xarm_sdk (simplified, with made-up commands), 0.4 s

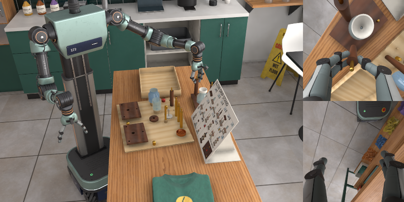R 458 -274 116, 0 0 -100, 0 100 0, 126, tips 0 -75 146, 12 74 147, -12 74 147. L 455 607 147, 0 0 -100, 16 -99 0, 15, tips 0 16 145, 12 -16 146, -12 -16 146. Base. Camera 1867 -647 1230, -71 45 -55, 56 83 -4
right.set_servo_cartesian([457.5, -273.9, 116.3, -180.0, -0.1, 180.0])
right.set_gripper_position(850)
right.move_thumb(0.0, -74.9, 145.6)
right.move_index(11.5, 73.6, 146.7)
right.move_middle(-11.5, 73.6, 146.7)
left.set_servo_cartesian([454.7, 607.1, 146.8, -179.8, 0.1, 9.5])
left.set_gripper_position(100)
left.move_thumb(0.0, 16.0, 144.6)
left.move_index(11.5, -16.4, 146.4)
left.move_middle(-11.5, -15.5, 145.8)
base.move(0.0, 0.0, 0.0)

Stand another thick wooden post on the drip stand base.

right.set_servo_cartesian([457.4, -273.9, 116.4, -180.0, -0.2, 180.0])
left.set_servo_cartesian([454.7, 606.9, 142.0, -179.8, 0.1, 9.5])
left.set_gripper_position(3)
left.move_thumb(0.0, -0.9, 137.5)
left.move_index(11.5, -1.9, 141.2)
left.move_middle(-11.5, -2.1, 140.9)
